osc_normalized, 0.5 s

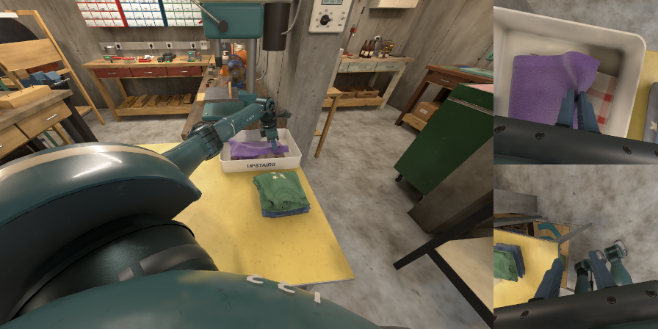R 341 -211 1018, 23 29 -93, -35 -87 -36, 42. L 635 416 892, 26 -16 -95, -67 -74 -6, 8. Base. Head 45 41. Camera 89 59 1341, 54 53 -66, 70 -71 0

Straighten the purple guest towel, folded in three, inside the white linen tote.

[0.000, 0.000, 0.000, 0.000, 0.000, 0.000, 0.24, 0.047, -0.049, -0.022, 0.000, 0.000, 0.000, 0.89, 0.000, 0.000, 0.000, 0.000, 0.000]
